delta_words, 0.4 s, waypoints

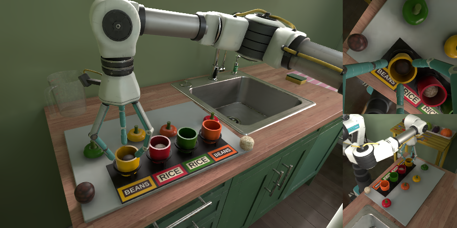R -93 350 381, 0 100 0, 73 0 68, 54, tips 0 -33 199, 29 17 200, -28 17 200. Camera 444, 3 53 85, 100 -6 0

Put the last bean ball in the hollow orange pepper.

R left 76 down 9 near 79 ccw 10 close 1t500500500i500500500m500500500
